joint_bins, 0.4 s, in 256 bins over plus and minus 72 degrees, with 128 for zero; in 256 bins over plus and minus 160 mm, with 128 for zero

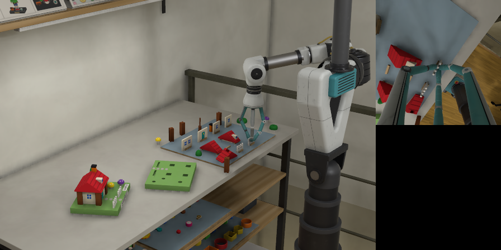R joints 84 59 -95 106 -98 80 43, 467 -237 34, 0 0 -100, -100 -8 0, 2, tips 0 -10 199, 5 4 199, -5 4 199. Torso joints 342. Base. Camera -842 1636 1001, 62 -69 -37, -75 -66 0

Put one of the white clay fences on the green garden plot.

133 121 131 127 133 135 122 0 128 128 128 128 128 128 128 128 128 128 128 128 128
